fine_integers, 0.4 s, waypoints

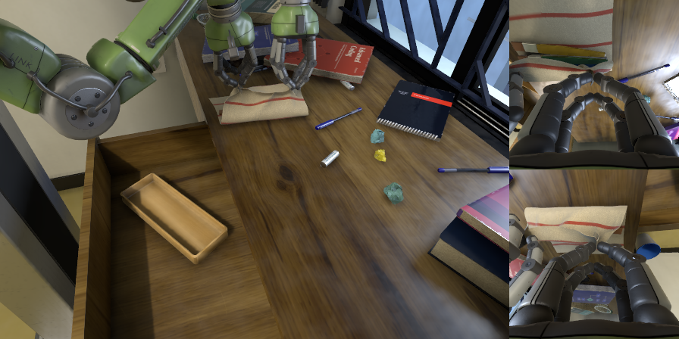R 436 38 901, 19 23 -95, -98 16 -16, 0, tips 18 -4 148, 18 12 148, -18 5 148, -18 -7 148. L 547 -13 895, -3 -22 -98, 99 -16 0, 0, tips 18 6 148, 18 -10 148, -18 -6 149, -18 5 149. Base. Camera 265 -617 1256, 22 69 -69, 95 -30 0
43632,3817,90105,-18634,21424,751,16,1821,-404,14794,1842,1212,14797,-1842,472,14844,-1842,-659,14836,54673,-1309,89546,22688,19396,-2543,0,1822,557,14777,1842,-1013,14754,-1842,-586,14865,-1842,545,14886,0,0,0

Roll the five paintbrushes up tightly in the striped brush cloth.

43650,3587,90098,-18632,21425,759,0,1822,305,14488,1842,110,14393,-1842,-638,14340,-1842,452,14406,54696,-1425,89574,22689,19398,-2546,0,1823,-205,14430,1842,-19,14358,-1842,632,14300,-1842,-678,14317,6,1,1
